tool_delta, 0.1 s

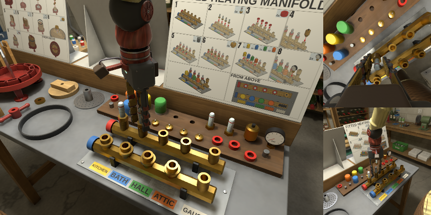R -59 363 429, 0 100 1, 45 1 -89, 36. Base. Camera 1322, -1 60 80, 100 2 0

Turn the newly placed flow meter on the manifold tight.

R500500500500499441500
